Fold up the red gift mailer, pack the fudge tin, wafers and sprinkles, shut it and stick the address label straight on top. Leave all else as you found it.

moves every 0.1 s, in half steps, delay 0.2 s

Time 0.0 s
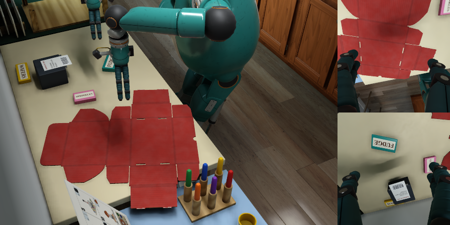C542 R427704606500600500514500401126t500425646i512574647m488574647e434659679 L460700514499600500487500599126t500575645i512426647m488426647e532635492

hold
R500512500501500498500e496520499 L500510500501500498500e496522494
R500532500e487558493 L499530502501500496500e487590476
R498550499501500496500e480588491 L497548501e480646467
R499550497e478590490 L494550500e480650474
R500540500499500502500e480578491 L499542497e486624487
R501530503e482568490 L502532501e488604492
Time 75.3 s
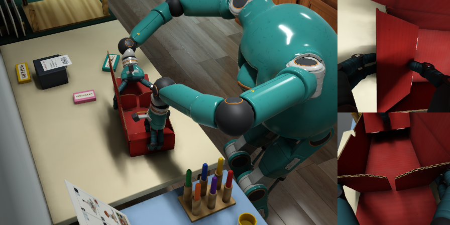C542 R470747540520553418402506480126t500407633i512584639m488584640e507699642 L482743490477597507475487596053t500535633i512465635m488465635e538662430

Rt500503502i500498501m500497501 L503528499492500499500t500501500i500504499m500504499
L501526498492500499500i500505500m500505500
Rt500501501i500499501m500499501 L501516498494500500500i500505500m500505500
Ri500500501m500500501 L501508498495500502500i500505500m500505500
Rt500499500 L501504498494500504500i500505500m500505500
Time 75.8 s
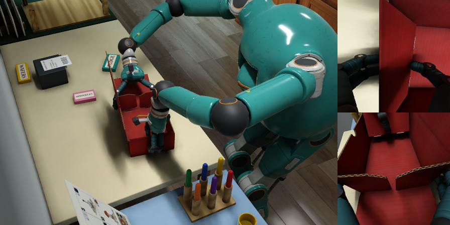C542 R470747540520553418402506480126t500406633i512586638m488583640e507699642 L482748490478598501474493596047t500537633i512472631m488472631e535665432

Ri500499500m500499500 L501502498494500504500i500505500m500505500
Ri500499500m500500499 L501502498497500503500i500505500m500505500
L501502498497500503500t500493496i500502499m500502499
L501504498494500504500t500484493i500507497m500507497
Rt500501500 L500504500494500504500t500478489i500511494m500511494
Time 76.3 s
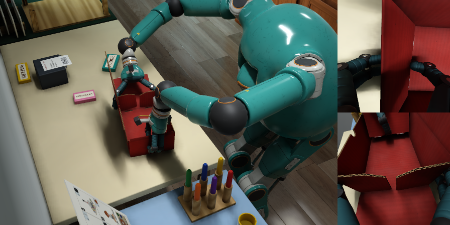C542 R470747540520553418402506480126t500404632i512588638m488585640e507699642 L483749489475597497475496597041t500537634i512479631m488478631e535665432

L500502500496500505500t500481491i500513493m500513493
Rm500499501 L501502498496500505500t500484493i500516493m500516493
Rt500502501 L501502498497500503500t500488495i500515494m500515495
Rt500505503i500496502m500496502 L500502500497500503500t500489496i500514495m500514496
Rt500507505i500493504m500494503 L499500502497500503500t500488496i500514495m500514496
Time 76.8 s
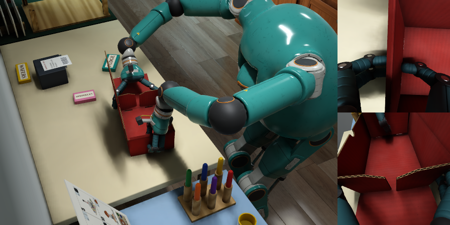C542 R470747540520553418402506480126t500404631i512588637m488585640e507699643 L483750488471595493474499597016t500519626i512487627m488487626e534665433

Rt500507505m500493503 L501500503496500505500t500487495i500514494m500514495
R501500496t500508506i500492505m500493504 L501502503t500486493i500515493m500515494
Ri500493504m500494503 L499504504499502504500t500485492i500516492m500515493
Rt500507505i500494503m500495503 L499504504499502504500
Rt500505503i500495502m500497501 L499506504499500504500m500514494
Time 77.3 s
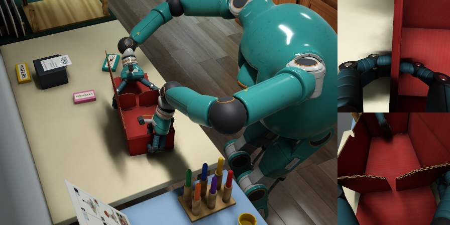C542 R470747540520553418402506480126t500405632i512587638m488584640e507699643 L483750487468594490474501597008t500517628i512492628m488491628e534665433

Rt500503503i500497502m500498501 L501506504499500504500
Rt500502502i500497502m500499501 L501508504497502503500
Rm500499501 L499508504497500503500
Rt500503502i500497502 L499508504498500506500
Ri500498501m500499500 L499510502t500487493i500513491
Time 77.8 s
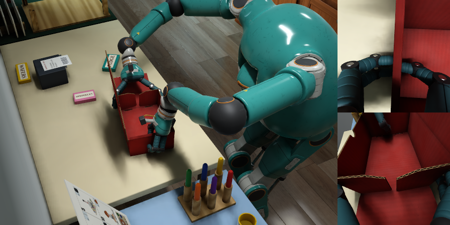C542 R470747540520553418402506480126t500404631i512588638m488585640e507699643 L483750487465593488474502597005t500516628i512493629m488493627e534665433

Rt500502501 L501510503499502504500
Ri500498501 L501510503497502503500
L502512501497500503500
Rt500503502i500497502m500498501 L500512500497500503500
Rt500505504i500494503m500496502 L500512500497500503500t500488494
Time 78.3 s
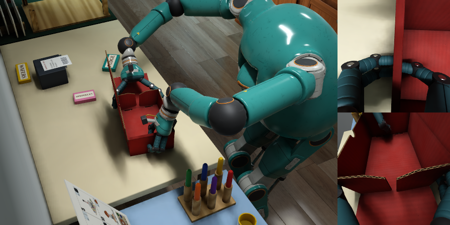C542 R470747540520553418402506480126t500404631i512589637m488585639e507699643 L483750487461591487475503597004t500515628i512494628m488494627e534666433

Rt500506504i500493504m500495503
Lt500488495i500514490
Ri500495503m500496502
Rt500504503m500498501
Rt500503502i500496502m500499500
Ri500497502m500499501
Rt500503502
Rt500504503i500495503m500497502
Rt500506505i500491505m500495503
Rt500513508i500486507m500489505
Rt500520511i500481509m500484507
Rt500518509i500483507m500487505 Lt500489496i500514489m500512494
Rt500515509i500485507m500489505
Rt500514508i500486506m500489504
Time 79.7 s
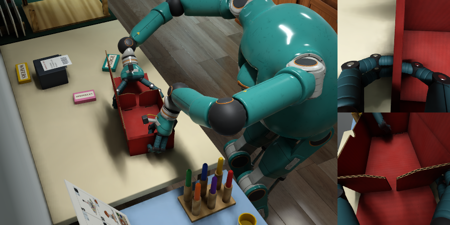C542 R470747540520553418402506480126t500406632i512587638m488584641e507699643 L483751487459590486474503597004t500515628i512494628m488494627e534666433

Rt500516509i500484507m500488505
hold
Rt500518510i500483508m500487506
Rt500519510i500482508m500486506 Lt500489496i500515488
hold
L502512501t500491498i500513489m500510495
Rt500518510 L501514503496502499500t500494500i500511491m500508497
L500514506494502498500t500496500i500509492m500506498
L499516510494500498500t500497500i500508493m500505499
L500516513494500498500t500498500i500508494m500504499
Rm500487505 L500520513t500495497i500503501m500503500
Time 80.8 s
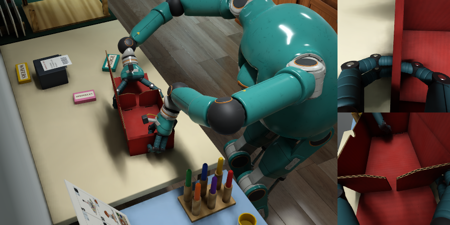C542 R470747540520553418402506480126t500407633i512586639m488584641e507699643 L483751487459590484474506596005t500516629i512494627m488494627e533666434

L500524511t500496497m500502500
L500526511t500497498
Rt500515508m500490504 L499524508t500499500i500505499m500504499
Ri500485506 L500522506t500500501i500506498e492508512
Rt500512507i500489505m500492504 L502526507t500499500i500504499m500504499
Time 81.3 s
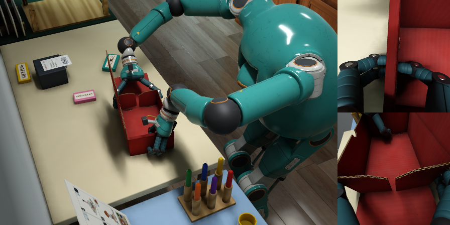C542 R470747541520553418402506480126t500410634i512583640m488582641e507699643 L482754487460590482474508596005t500514627i512491629m488492629e531668436

Rt500510505i500493503 L502526507t500500499
Rt500509505i500494503m500493503
Rt500508505i500495503m500494503
Rt500507504i500495502m500495502 L501524504
Rt500506504 Lt500499500
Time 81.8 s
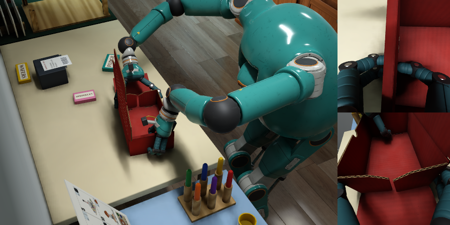C542 R470747541520553418402506480126t500411635i512581641m488581642e507699643 L483754488461590482474508596006t500514627i512490629m488491629e531668437

Rt500505503i500496502m500497501 L501524504
L501528504
Rt500507504i500495503m500495502 L501530504
Ri500493503m500494503 L501534504501502503500
L501536504
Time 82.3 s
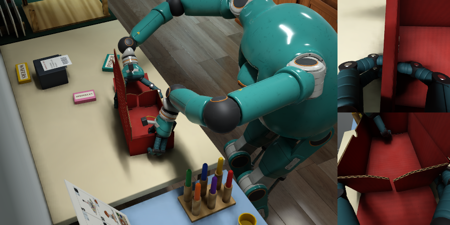C542 R470747541520553418402506480126t500410635i512582641m488582641e507699643 L483755488461590482474508596006t500514627i512490630m488491629e531668437

L501538503m500505499
Ri500494503m500494503 L501540503501502504500
L501538503502502505500
Lt500501500m500506498
L500536500t500502501i500503499m500502499
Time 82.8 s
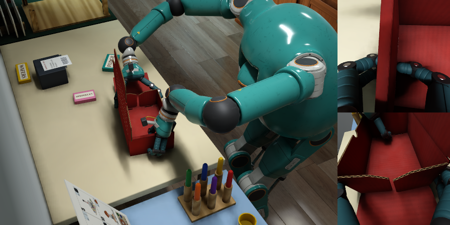C542 R470746541520553418402506480126t500410635i512581641m488582642e507699643 L482756488462591482473508596008t500513627i512488630m488489630e530669437

Lt500504502i500498500m500497500
Lt500504503i500495501m500495501
Li500496500m500496501
Rt500506504i500495503m500495502 Lt500503503m500497502
Ri500496502 Lt500505503m500497502
Rt500505503m500496502 Lt500506505m500497503
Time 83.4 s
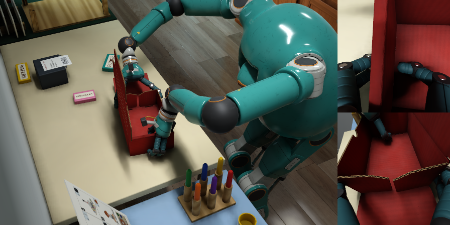C542 R470747541520553418402506480126t500410635i512581641m488582642e507699643 L482756489461591482474507596014t500515627i512483631m488484629e530669438

Rt500505503m500497502 Lt500507505
Rt500504503i500497502 Lt500508506m500497504
hold
Rt500503502i500497501m500497501 Lt500509507i500501500m500497505
Rt500502502i500498501m500499500 Lt500510507
Rt500501501i500501500 L503528491t500518507i500495499m500490505
Rt500501501i500502500 L503518491t500520507i500494499m500488505
Rt500501501i500502500m500500501 L503510492504502501500t500521507i500495500m500487505
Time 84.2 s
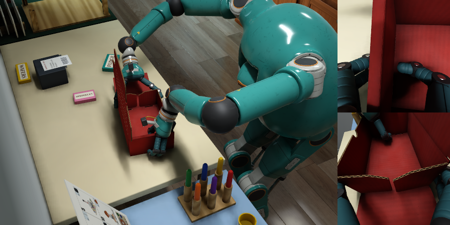C542 R470747541520553418402506480126t500409634i512582641m488582641e507699643 L482756489461590482474507596015t500515627i512482631m488484629e530669438

L503502492t500517506m500489504
Rt500501500i500499500 L504494495504502501500t500513505i500500501
Rt500501500 L501488498504500501500t500508504m500499500
Rm500498500 L498486499t500503502m500505497
L500490500t500497500m500506497
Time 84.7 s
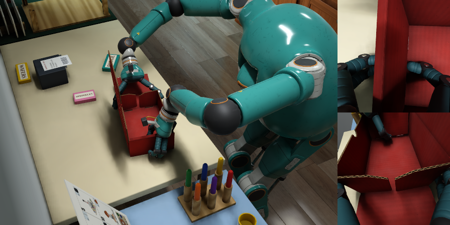C542 R470747540520553418402506480126t500407634i512587639m488584641e507699642 L483755488461591485474505597043t500533632i512477631m488471634e532668436

Rt500501501 Lt500493499m500505498
Rt500504503i500495503m500497502 Lt500491498m500503499
Rt500508505i500492504m500494503 Lt500491497
Rt500511507i500490505m500492504 Lt500499497
Rt500508504i500493503m500495502 Li500503499m500502499
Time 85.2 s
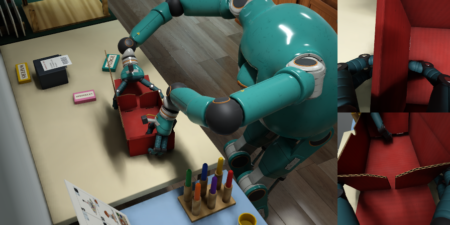C542 R470747540520553418402506480126t500406633i512587639m488583641e507699642 L483752488460591485474504596041t500534634i512477631m488476631e532667435

Rt500504502i500497501m500498501 L501504498t500500498i500506497m500504498
Rt500501501i500501500m500499500 Lt500497498m500505498
Rt500500501i500502499m500501500
Rt500499500 Lt500493498i500507499m500506499
Lt500495498m500506499
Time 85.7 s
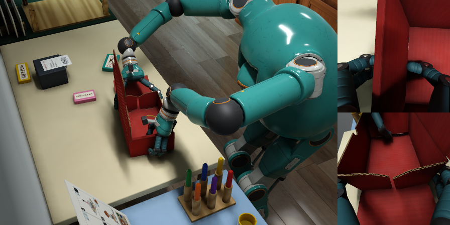C542 R470747540520553418402506480126t500410635i512582641m488581642e507699642 L483753488460591485474504596034t500530630i512480630m488479630e532667435

Lt500496499
Rt500501501i500498501 Lt500499500i500505499
Ri500498501 Lm500503500
Ri500499501 Lt500501501i500503500m500502500
R503502499499500502500m500499500 L500498500500502500500i500502499
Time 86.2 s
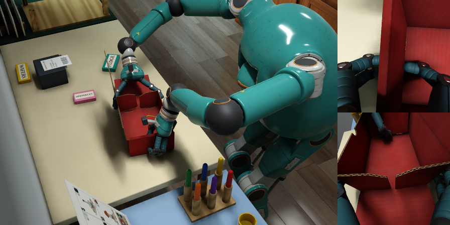C542 R470747540520553418402506480126t500406633i512586639m488583642e507699642 L483753488460591485474504596025t500526629i512483630m488483630e533667435

R504504499499500504500t500502501 L501494498t500501500
R504506499498500506500 L499494496501502503500i500501499m500501500
R504504499500500506500 L499494496
L499498497499500502500
Rt500503502i500496502
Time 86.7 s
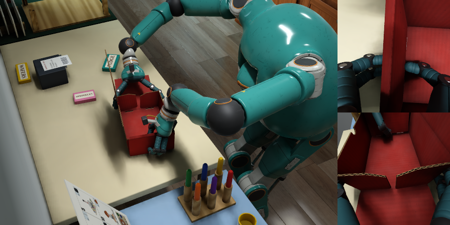C542 R470747540519553417402503480126t500405632i512588638m488584641e507699643 L483752487459590486475504597026t500527630i512484630m488484630e533667434

Rt500504503i500494503m500498501
Lt500498500i500502500m500501499
Rt500505503i500493503 Lt500493498i500506498m500506497
Ri500495503 Lt500486494i500511494m500511494
Rt500504503 Lt500484492i500514492m500514492
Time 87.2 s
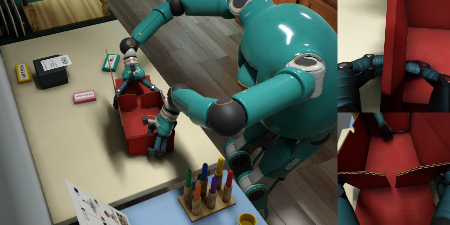C542 R470748540518553417402502480126t500406632i512587638m488583641e507699644 L482752487459590486475504597027t500527630i512484630m488484630e534667433

R501502498t500505503i500495503m500498501 L501500503t500489495
Rt500507505i500492504m500496502 L501500504500502500500t500491498i500514493m500514493
Ri500493504m500497502 L500500506t500494501i500514494m500514494
Rt500506504m500497501 L500500506t500494500i500515493m500515493
Ri500495503m500498501 L500500506t500492499i500516492m500516491
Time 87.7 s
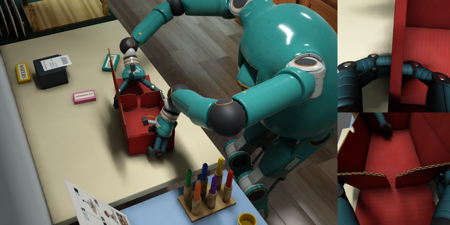C542 R470748540518553417402502480126t500406633i512586639m488583641e508699644 L483752486459590485475504597005t500513625i512491628m488491628e534667433

Rt500504503m500499501 L500500506t500490497i500517490m500517490
Ri500496502 Lm500517489
Rt500503502i500497502 L500500506
Rt500503502m500498500 Lm500516487
Ri500498501 Li500516488
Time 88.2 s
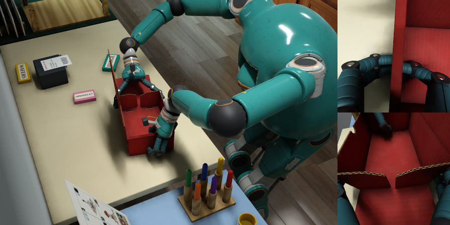C542 R470748541518553417402502480126t500406633i512587639m488584642e508699644 L483752486459590486475504597004t500514628i512493631m488493630e534667433

Rm500499500
Rt500502502
Rt500504503i500495503m500498502
Rt500506503i500493503m500496502
Rt500505503i500494503m500497502 Lt500490496i500517487m500517486
Rt500504503i500496503m500498501
Rt500504503i500495503m500497501
Rt500508505i500491505m500495503 Lt500490497
Rt500507504i500492504m500496502 L498498506
Rt500505503i500494503m500498501
Rt500503503
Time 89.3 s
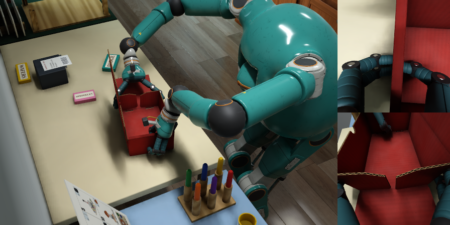C542 R470748541518553417402502480126t500406633i512587639m488583641e508699644 L483752486459590486475504597004t500514629i512493631m488493630e534667433

Rt500503502i500495503
R501500498t500505504i500493504m500497502 Lt500491498i500517486m500517485
Rt500505503i500494503m500498501
R503500499t500504503i500495503
Rt500503502i500496502
Ri500497502
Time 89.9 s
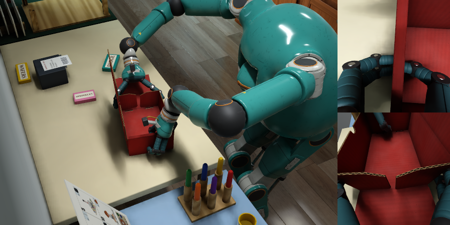C542 R470748541518553417402502480126t500406633i512587639m488584641e508699644 L483752486459590486476504597004t500515629i512494630m488494630e534667433

R501500496
Rt500502502i500497502 Lt500492498i500515487m500516485
Rt500502501 L498502506t500494499i500513489m500514487
Ri500497501 L498502506502500501500t500495499i500512490m500513488
L498502506504502501500t500496499i500511490m500511490
Rm500498501 L498502506t500497500i500510492m500510492
Rt500505504i500494504m500496502 L498502506m500509493
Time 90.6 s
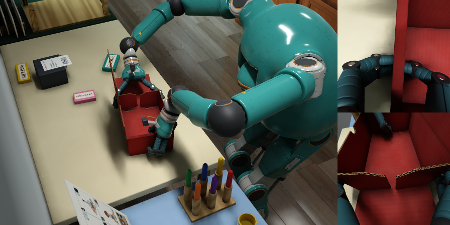C542 R470748541518553417402502480126t500406633i512588638m488584641e508699644 L482753486459590486476504597004t500515629i512494630m488494630e534667433

Rt500508505i500491505m500493503 Lt500497500i500509493m500508494
Rt500512507i500488506m500490504 Li500508494
Rt500511506i500489505m500492503 Lt500498500m500507495
Rt500507505i500492504m500494503
Rt500505503i500495503
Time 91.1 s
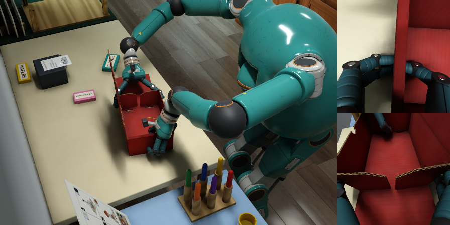C542 R470748541518553417402502480126t500408634i512585639m488582641e508699644 L482753487458590488476502597004t500515629i512494630m488494629e534668433

hold
Rt500503501i500497501m500497501 L498498506498500499500
Rt500501500i500499500m500499500 L497498503494500498500
Rt500499499i500500499m500501499 L497498503492502497500
L497498501492502499500e487490519
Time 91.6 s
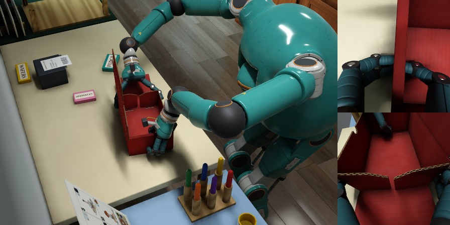C542 R470748541518553417402502480126t500409634i512583640m488582642e508699644 L482753487459590487476503597005t500516629i512494630m488494629e534668433

L499498502492500499500
Rt500497498i500504499m500501500 L499498502496500499500
Rt500501501i500500501m500496502
Rt500507505i500494504m500492504
Rt500511507i500488506m500489505
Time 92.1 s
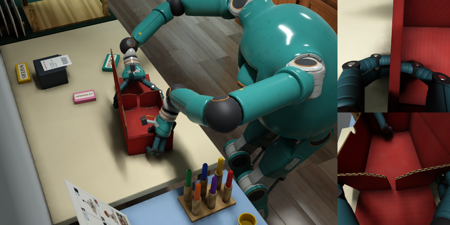C542 R470748541518553417402502480126t500406632i512588637m488585640e508699644 L482753486460590482477509597005t500516629i512494630m488495629e532666436

Rt500508505i500490504m500492503 L499502502
Rt500505504i500495503m500494503 L499508504498500499500i500507495m500506496
Rt500501501i500500501m500497502 L499512504
Rt500500501i500502499m500499501 L501516503498502499500
Rt500499499i500501499m500499500 L501520503
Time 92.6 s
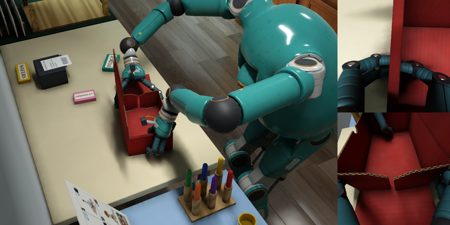C542 R470748541518553417402502480126t500409634i512583640m488582642e508699644 L482754486460590482477509597005t500516629i512494629m488495629e531667436

Rt500499499i500501499m500499500 L501526503
Rt500499499m500499500 L501528503t500496497i500504499m500503500
Rm500500501
Ri500499501m500499501
Rt500503502i500497502m500497502
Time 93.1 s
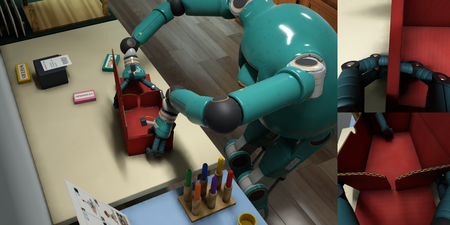C542 R471748541518553417402502480126t500406632i512587638m488584640e508699644 L482754486460590482477509597005t500516629i512493629m488494629e531667436

Rt500502502i500497502m500497501
Rt500501501i500498501m500498501 L500526500
Rm500499500 L500528500
Ri500499501 L502532501
Rm500499500 L502534501
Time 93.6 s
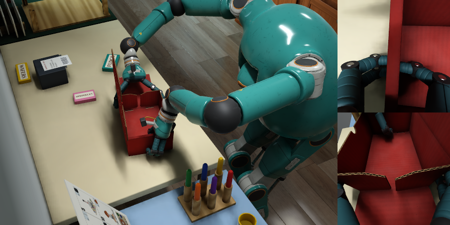C542 R471748541518553417402502480126t500406632i512587638m488584641e508699644 L482755486461590482477509597005t500515628i512493629m488494629e531668436

L502538501
Rt500500499i500499501m500500501 L503540499
L501540498t500497499
L501540498495500502500
Ri500499500m500498501
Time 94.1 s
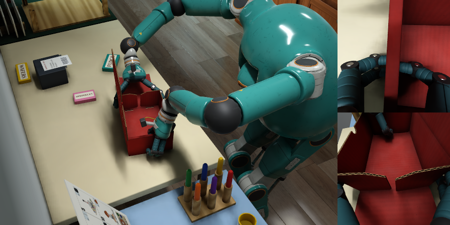C542 R471748541518553417402502480126t500406632i512589637m488585640e508699644 L482755487461590483477509597005t500515628i512493629m488493630e531668436

Rt500500501i500498501m500497501
Rt500501501
Rt500503503i500496502m500495502
Rt500503502m500496502
Rt500501501i500498501m500498501 Lt500498499i500503499m500502499
L501538498497500503500t500500499i500501500m500501500
Lt500502500i500499500m500499500
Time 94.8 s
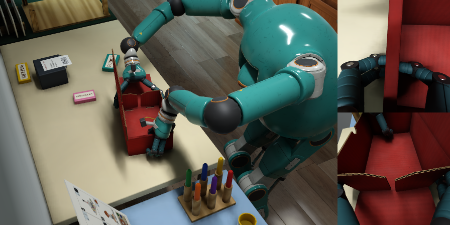C542 R471748541518553417402502480126t500406633i512587638m488584641e508699644 L482755487461590482478509597005t500515628i512493629m488493630e531668437

Rt500500499i500500501 Lt500503500i500498500m500498500
L501534498499498504500t500502501i500500499m500499500
Rm500499501 L501524498t500502500i500499499m500499499
Rt500501501i500497501m500498501 L499514497498498506500t500509501i500487500m500486500
Rt500503503i500495502m500496502 L497504501501498504500t500507501i500484500m500484499
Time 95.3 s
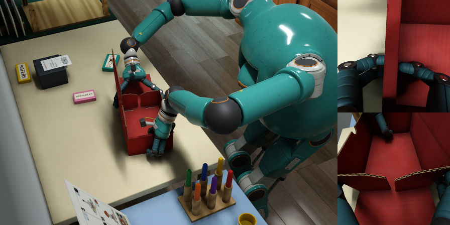C542 R471748541518553417402502480126t500406631i512589637m488584641e508699644 L482755487462591485478507597011t500517628i512489630m488490630e531668436

Rt500504503i500495502m500495502 L497494501502498505500i500487500m500486500
Rt500504503i500497501m500496502 L497486501502500505500t500501501i500495501m500495501
Rt500502502i500500501m500498501 L499486502501500503500i500500501m500500501
Rt500501501i500501500 Li500502501
Rm500499500 Lm500502500
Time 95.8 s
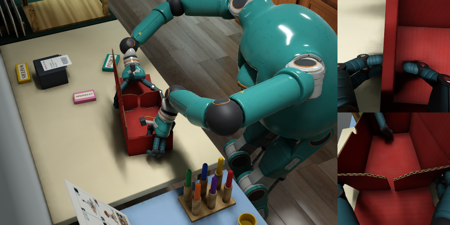C542 R470748540518553417402502480126t500407633i512585639m488582642e508699644 L481753488460591487478504597032t500524629i512475630m488475630e532668435

Rt500500499 L500502500i500501500m500501500
Rm500501500
Rt500500501m500500501
Rt500500501m500500501
Rt500499499i500502499m500501499
Rt500497497i500503497m500502497
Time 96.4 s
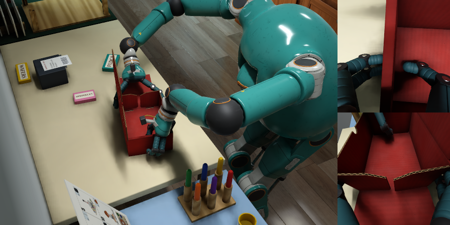C542 R470748540518553417402502480126t500406632i512587638m488583641e508699644 L481753488460591487477504597030t500524629i512477631m488477631e533667435

Rt500496496i500505496m500504496
Rt500494494i500512492m500516490
Ri500513492m500518489
Rt500496497
hold
hold
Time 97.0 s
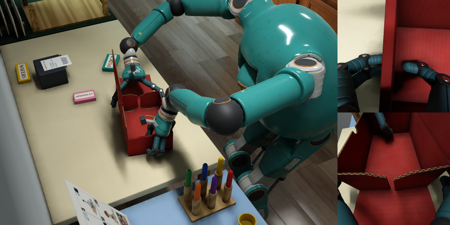C542 R470748541518553417402502480126t500400627i512598631m488596633e508699644 L481753488460591487477504597030t500524629i512477631m488477631e533667435

hold
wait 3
R502504513499502502500
R506508536500504506500e527504533
R504498554508506507500
R495482557521506507500
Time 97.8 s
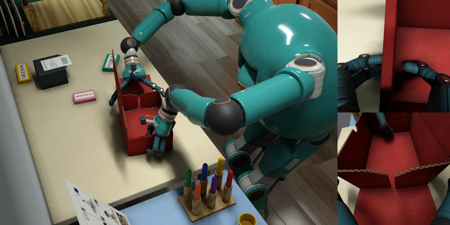C542 R471748542517553417402501480126t500398626i512602629m488602629e508699645 L481753488460591487477504597030t500524629i512477631m488477631e533667435

R486468552532504507500
R484462547537502504500
R486470533528502504500
R493486514
hold
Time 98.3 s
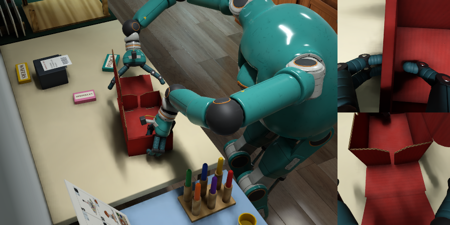C542 R468742557509572432401498485126t500398626i512602629m488602629e511686652 L481753488460591487477504597030t500524629i512477631m488477631e533667435

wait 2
R500500500
hold
Rt500504504i500496503m500496503
Rt500512511i500488510m500487510
Rt500521516i500478515m500478515
Rt500523516i500476515m500476515
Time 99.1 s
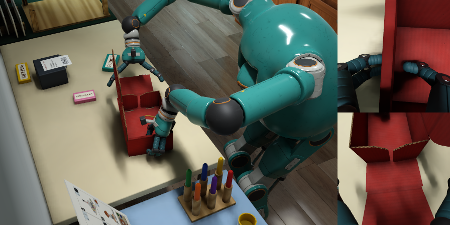C542 R467741558509574434401498485126t500398626i512602629m488602629e511684653 L481753488460591487477504597030t500524629i512477631m488477631e533667435

Ri500482510
hold
hold
hold
R501498504505514491500t500505500i500495500m500495500 Lt500496500i500504500m500504500
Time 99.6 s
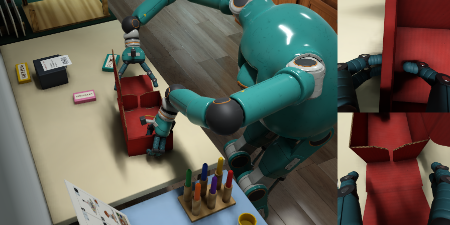C542 R467741558509574434401498485126t500423645i512576646m488576646e511684653 L481753488460591487477504597030t500524629i512477631m488477631e533667435

R499494510512528485500t500512500i500487500m500487500 Li500505500m500505500
R497492514512530485500 Lt500496500i500505500m500505500
R499494515512530485500t500510499i500489499m500490499 Lt500497500i500505500m500505500
R499494515512532485500t500507500i500489500m500489500 Lt500497500i500505500m500505500
R499492515512532485500t500506500i500488500m500489500 L500502500t500497500i500505500m500505500
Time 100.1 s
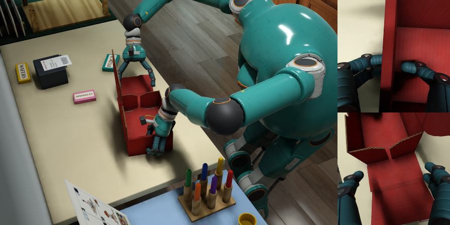C542 R467740560506577437400506498116t500433646i512566647m488566647e512681653 L481753488460591487477504597024t500521630i512480631m488480631e533667435

R497492514512530485500t500506500i500488500m500488500 Lt500497500i500505500m500505500
R497494514512530483500t500506500i500488498m500489499 Lt500496500i500505500m500505500
R497492514510532482500t500507500i500488493m500488494 Lt500496500i500505500m500505500
R497494514510532484500t500508500i500487487m500488489 Lt500496500i500505500m500505500
R500494513512532485500t500509499i500488486m500487485 Lt500501500i500501500m500505500
